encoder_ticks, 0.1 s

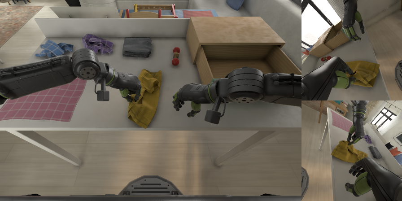R joints 91 61 -99 136 65 -51 33, 364 -120 944, 0 0 -100, 64 77 1, 30, tips 15 24 124, 21 70 126, 4 70 125, -12 69 122, -28 72 109. L joints 78 47 -84 115 81 -54 0, 421 71 929, 0 0 -100, -37 93 0, 0, tips 14 -42 124, 16 -57 126, 6 -45 62, -10 -43 56, -22 -42 51. Torso joints 416. Base. Head 0 54. Camera 96 0 1375, 59 0 -81, 0 -100 0
3078,2739,921,3591,2784,1470,2421,30,15,24,124,21,70,126,4,70,125,-12,69,122,-28,72,109,2931,2581,1088,3360,2968,1437,2048,0,14,-42,124,16,-57,126,6,-45,62,-10,-43,56,-22,-42,51,416,0,0,2048,2048,2662

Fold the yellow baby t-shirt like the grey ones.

3078,2739,921,3590,2784,1470,2421,30,15,24,124,21,70,126,4,70,125,-13,70,121,-27,72,109,2908,2564,1077,3344,2939,1454,2051,0,21,-85,97,26,-13,96,6,-45,62,-10,-43,56,-22,-42,51,416,0,0,2048,2048,2662
